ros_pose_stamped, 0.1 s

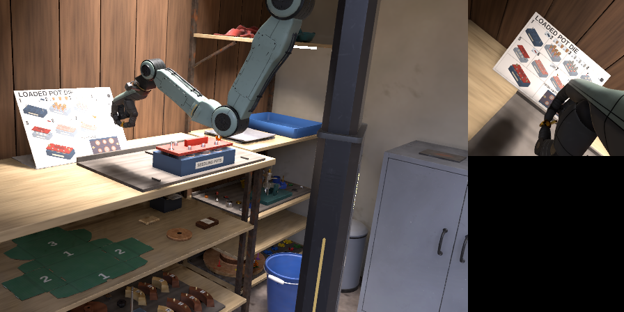R 680 -103 164, 2 -1 -100, 95 -32 2, 4, tips 23 39 129, 24 70 130, 8 54 76, -14 52 67. Base. Camera -223 1355 528, 29 -92 -25, -94 -32 8
pose: {position: {x: 0.6801, y: -0.1032, z: 0.1642}, orientation: {x: 0.812, y: 0.584, z: 0.005, w: 0.010}}
gripper: {position: 0.0038}
thumb: {thumb_x: 0.0226, thumb_y: 0.0388, thumb_z: 0.1286}
index: {index_x: 0.0244, index_y: 0.0696, index_z: 0.1303}
middle: {middle_x: 0.0080, middle_y: 0.0537, middle_z: 0.0763}
ring: {ring_x: -0.0138, ring_y: 0.0517, ring_z: 0.0674}
base: {forward: 0.0000, left: 0.0000, turn_left: 0.000}

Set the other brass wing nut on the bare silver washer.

pose: {position: {x: 0.6600, y: -0.1096, z: 0.1661}, orientation: {x: 0.761, y: 0.649, z: 0.002, w: 0.007}}
gripper: {position: 0.0000}
thumb: {thumb_x: 0.0229, thumb_y: 0.0444, thumb_z: 0.1265}
index: {index_x: 0.0255, index_y: 0.0636, index_z: 0.1272}
middle: {middle_x: 0.0080, middle_y: 0.0537, middle_z: 0.0762}
ring: {ring_x: -0.0138, ring_y: 0.0514, ring_z: 0.0680}
